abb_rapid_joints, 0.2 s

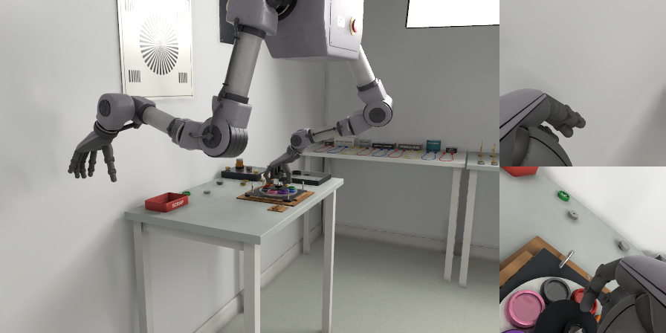R joints -28 22 102 20 -36 1, 312 -381 48, 0 0 -100, 100 7 0, 22, tips 15 21 108, 23 73 109, 5 44 73, -11 40 65, -27 37 59. L joints 5 9 102 8 -70 2, 511 317 190, 0 0 -100, -100 0 0, 96, tips 15 12 123, 26 -105 124, 5 -106 125, -16 -106 122, -40 -102 103. Torso joints 653. Base. Camera -474 1054 434, 53 -83 -19, -84 -54 0
T_ROB_R: MoveAbsJ [-28.0,22.3,101.8,20.1,-36.0,0.6], vmax, fine, tool0;
T_ROB_R: g_MoveTo 22.3;
T_ROB_R: Set_thumb [15.1,21.2,108.3];
T_ROB_R: Set_index [23.3,73.1,109.4];
T_ROB_R: Set_middle [5.0,43.9,73.3];
T_ROB_R: Set_ring [-11.3,39.9,65.1];
T_ROB_R: Set_little [-27.0,37.4,58.6];
T_ROB_L: MoveAbsJ [5.3,8.8,102.3,8.0,-70.4,2.0], vmax, fine, tool0;
T_ROB_L: g_MoveTo 96.0;
T_ROB_L: Set_thumb [15.0,12.0,123.1];
T_ROB_L: Set_index [25.9,-105.4,124.4];
T_ROB_L: Set_middle [5.0,-106.2,125.3];
T_ROB_L: Set_ring [-16.1,-106.3,121.7];
T_ROB_L: Set_little [-39.7,-102.0,103.2];
Set_torso [653.3];
Set_base [0.0,0.0,0.0];

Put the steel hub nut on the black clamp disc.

T_ROB_R: MoveAbsJ [-29.3,23.8,105.1,19.5,-37.7,3.1], vmax, fine, tool0;
T_ROB_R: g_MoveTo 21.6;
T_ROB_R: Set_thumb [15.1,20.6,108.3];
T_ROB_R: Set_index [22.6,72.7,109.6];
T_ROB_R: Set_middle [5.0,43.9,73.5];
T_ROB_R: Set_ring [-11.4,40.2,65.9];
T_ROB_R: Set_little [-27.0,37.5,59.5];
